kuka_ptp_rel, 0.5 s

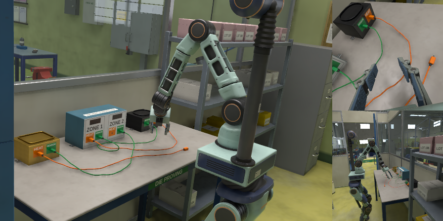R joints 1 32 9 130 82 -41 152, 495 -108 917, 39 -55 -74, -82 -57 0, 60. Torso joints 383. Base. Camera -567 1318 1515, 56 -78 -27, -79 -61 11

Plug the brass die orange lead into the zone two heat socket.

PTP_REL {A1 0.09, A2 0.46, A3 -0.14, A4 0.10, A5 16.54, A6 -6.17, A7 3.52}
